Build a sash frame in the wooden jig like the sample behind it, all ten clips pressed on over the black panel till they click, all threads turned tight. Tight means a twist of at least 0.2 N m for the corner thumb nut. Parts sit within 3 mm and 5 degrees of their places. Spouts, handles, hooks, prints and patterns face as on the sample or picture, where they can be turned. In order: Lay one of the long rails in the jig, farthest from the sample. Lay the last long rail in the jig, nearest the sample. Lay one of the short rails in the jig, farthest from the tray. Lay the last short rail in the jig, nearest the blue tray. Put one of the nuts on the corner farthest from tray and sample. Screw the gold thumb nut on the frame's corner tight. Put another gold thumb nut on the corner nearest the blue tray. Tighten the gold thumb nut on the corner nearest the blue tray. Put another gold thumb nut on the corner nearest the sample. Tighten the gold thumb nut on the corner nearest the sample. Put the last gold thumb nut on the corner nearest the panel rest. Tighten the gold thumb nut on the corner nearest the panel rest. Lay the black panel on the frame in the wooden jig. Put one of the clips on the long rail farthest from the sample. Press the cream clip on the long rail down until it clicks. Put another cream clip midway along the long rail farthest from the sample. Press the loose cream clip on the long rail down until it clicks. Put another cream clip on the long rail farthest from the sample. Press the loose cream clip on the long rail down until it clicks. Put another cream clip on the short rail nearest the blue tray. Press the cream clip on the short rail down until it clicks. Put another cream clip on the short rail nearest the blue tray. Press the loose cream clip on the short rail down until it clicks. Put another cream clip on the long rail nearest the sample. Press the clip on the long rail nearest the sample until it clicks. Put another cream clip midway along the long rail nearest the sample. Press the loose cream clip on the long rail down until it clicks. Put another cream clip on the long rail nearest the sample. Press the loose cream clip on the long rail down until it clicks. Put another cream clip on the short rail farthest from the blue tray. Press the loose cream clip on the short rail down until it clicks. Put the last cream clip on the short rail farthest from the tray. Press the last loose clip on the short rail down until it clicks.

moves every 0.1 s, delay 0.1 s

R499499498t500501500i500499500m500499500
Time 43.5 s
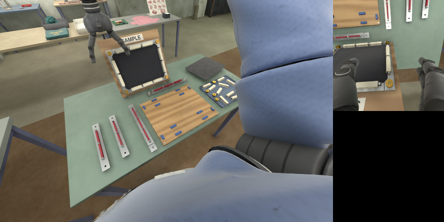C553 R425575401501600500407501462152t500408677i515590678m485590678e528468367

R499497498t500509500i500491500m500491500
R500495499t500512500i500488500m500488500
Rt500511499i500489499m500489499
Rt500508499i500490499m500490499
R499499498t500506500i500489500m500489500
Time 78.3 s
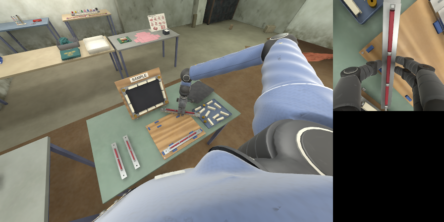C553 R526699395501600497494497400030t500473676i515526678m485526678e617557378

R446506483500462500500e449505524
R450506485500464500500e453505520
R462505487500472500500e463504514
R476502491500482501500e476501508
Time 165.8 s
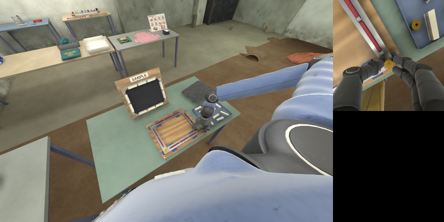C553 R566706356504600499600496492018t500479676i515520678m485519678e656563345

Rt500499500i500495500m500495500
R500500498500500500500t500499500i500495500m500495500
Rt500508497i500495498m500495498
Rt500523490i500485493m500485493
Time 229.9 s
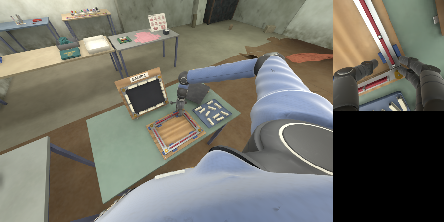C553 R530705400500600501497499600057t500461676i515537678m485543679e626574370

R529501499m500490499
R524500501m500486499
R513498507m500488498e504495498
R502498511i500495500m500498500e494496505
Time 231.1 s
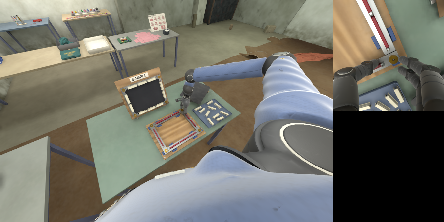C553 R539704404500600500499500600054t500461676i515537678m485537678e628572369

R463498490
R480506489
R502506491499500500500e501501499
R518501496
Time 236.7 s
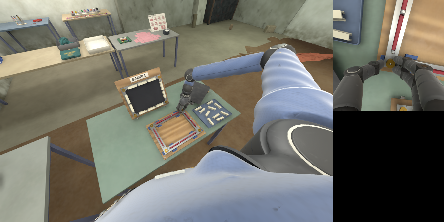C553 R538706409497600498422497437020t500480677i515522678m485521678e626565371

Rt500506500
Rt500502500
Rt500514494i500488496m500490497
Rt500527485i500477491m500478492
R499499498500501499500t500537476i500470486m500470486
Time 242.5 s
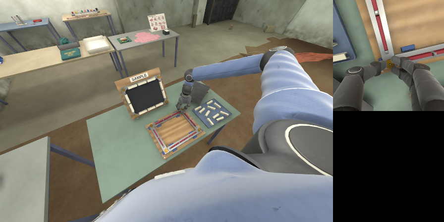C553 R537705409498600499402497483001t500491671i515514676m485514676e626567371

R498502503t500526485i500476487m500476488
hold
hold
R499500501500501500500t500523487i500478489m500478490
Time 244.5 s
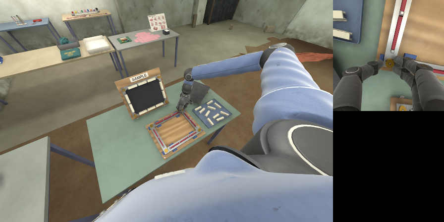C553 R537706409498600497423497437023t500477677i515522678m485521678e625565372

R500500498t500506500i500495500m500501501
Rt500506500i500500499
Rt500514494i500489496m500489497
Rt500528485i500477490m500477490
R499499498500501500500t500537477i500468485m500468485
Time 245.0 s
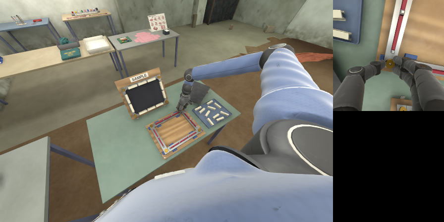C553 R537706409498600498423497437014t500483677i515520678m485519678e625566372

R498498498500508500500
R497498497501515500500t500536478i500469486
R497497497501518500500
R497497499500519500500
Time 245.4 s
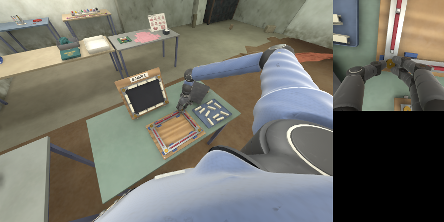C553 R537706408498600498414497449010t500484676i515517677m485516677e626567371

R497497500500519500500e498502501
R497497501500519500500
R497497501501519500500
R498497502501519501500i500473487
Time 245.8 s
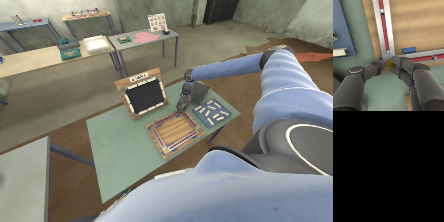C553 R537706408498600498404498473009t500484676i515515677m485517677e626567371

R498498503501513501500
Ri500475488m500469485
hold
hold
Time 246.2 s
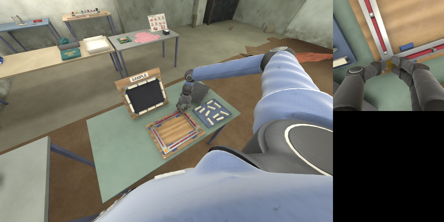C553 R537706408497600499401497485009t500484675i515514677m485518678e627568371

R497498504501509500500
R497498504501515500500
R498498505501518500500
R498499505501517500500i500476488m500468484
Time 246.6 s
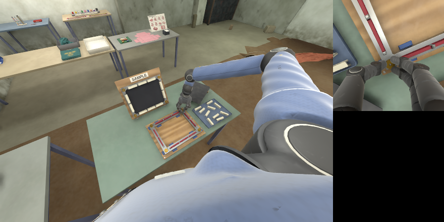C553 R537706408497600499400497499009t500485675i515514677m485518678e627569371

R498499505501512500500i500475487m500470486e498501501
Re497498502
hold
Rt500526485
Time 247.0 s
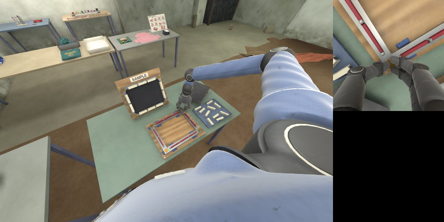C553 R537705409498600499400498508001t500491672i515512676m485517677e627568371

Ri500477488m500472487
R499500502501501500500t500518491i500484492m500480491
R500498499500499500500t500499500i500499498m500494497
R500497499500495500500t500486504i500509501m500505500
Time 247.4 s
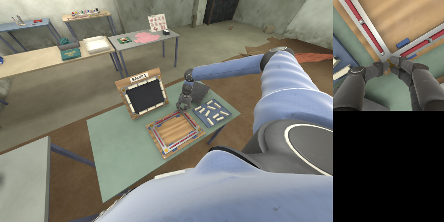C553 R537705408498600498400498507000t500491672i515512676m485516677e627568371

R501497499500490500500t500484504i500512502m500508501
R501494498500486500500t500483505i500512503m500509502
R500492498501484500500i500506502m500504502
R498493499501484500500t500499501m500501501
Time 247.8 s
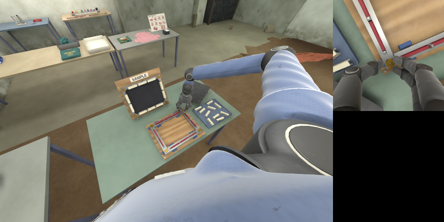C553 R538703407498600498401498488028t500474677i515523678m485524678e627567370

R498497500500485500500t500502500i500499500m500499500
R499499500500482500500
R499498500501478501500
R499498500501476501500e498495502
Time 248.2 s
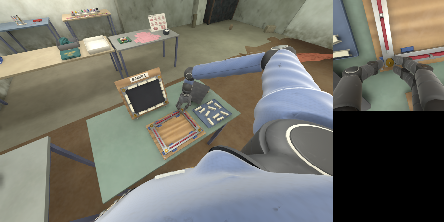C553 R537703408498600498408497462025t500475677i515523678m485523678e627566370

R499499500501477500500
R499501500501481500500
R499504499500488500500
R500507499500494500500
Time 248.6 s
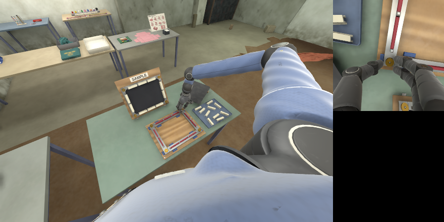C553 R537704409498600498422497438025t500475677i515523678m485523678e626564372

R500507499t500505500i500495500m500495500
Rt500506500i500494500
Rt500506500i500499500m500501500
Rt500506500m500502500
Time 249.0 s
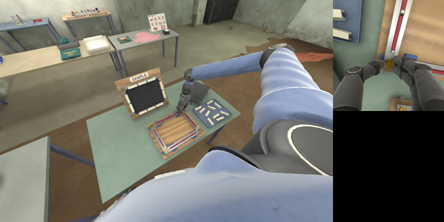C553 R537706409498600498423497437017t500481677i515521679m485520678e625565372

Rt500508497i500492497m500494498
Rt500521489i500479492m500481493
Rt500533480i500469486m500470487
Rt500536478i500468485m500468485
R499498498500502500500
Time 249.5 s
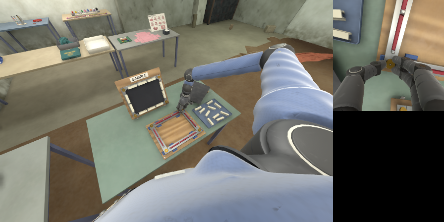C553 R537706409498600498423497436012t500484676i515518678m485518677e625565372

R498498498500508500500
R497497498500515500500
R497497498500519500500i500471486
R497497499500520500500
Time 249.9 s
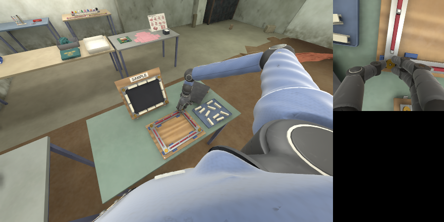C553 R537706408498600498415497448011t500483676i515515677m485518677e626567371

R496497501501520500500t500536478i500474487m500468485e499503500
R497497502501520500500e500501500
R497497503501520500500
R497497504500518500500
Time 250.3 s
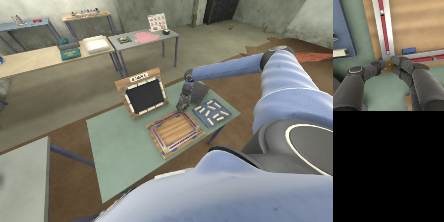C553 R537706408498600499404497473009t500484675i515514677m485518678e626567371

R497497504500512500500
hold
Rt500535479i500477488m500467483
hold
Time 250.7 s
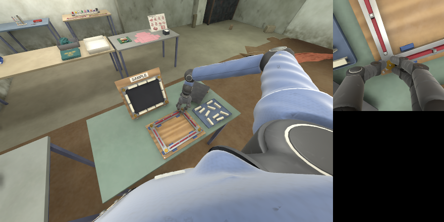C553 R537706408498600498401497485009t500484675i515513677m485519678e626568371

R496497505501503501500
R497497505501509500500
R497497505502515500500i500475487m500469486
R497497506502517500500
R497498507501517500500
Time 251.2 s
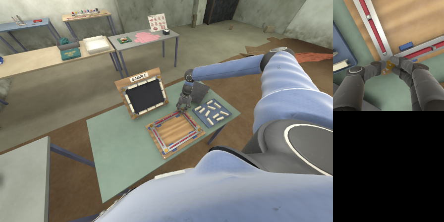C553 R537706408497600499400497497009t500484675i515512676m485520678e627569370

R497498507501512500500
hold
hold
R499498503501501500500t500527485i500482491m500475489
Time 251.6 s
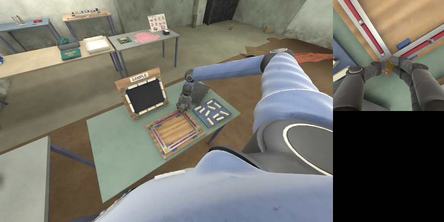C553 R537706408497600499400498508009t500484675i515511676m485520679e627569371

R500498499500499500500t500510496i500494497m500491497
R500498499500495499500t500499500i500501500m500501500e500495501
R500496500500490499500t500497500i500502500m500501500
R499494500500486500500t500497500i500503500m500502500
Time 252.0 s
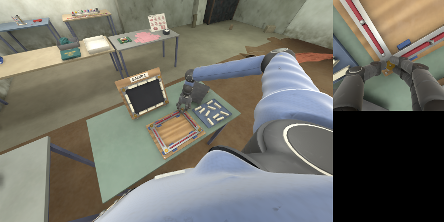C553 R538706407498600498400498503012t500483675i515512676m485523679e627568370

R500492500501485500500t500497500i500503500m500503500
R500489499501490500500
R500486499t500496500i500507500m500502499
R499479499t500488501i500516501m500509499
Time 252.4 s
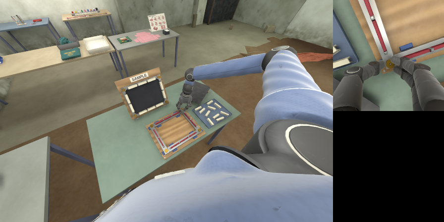C553 R538703407498600498401498486019t500479676i515516676m485525679e628566370

R499474499t500487501i500516501m500509499
R499477499t500490501
R499483499t500495500i500506501
R499491498
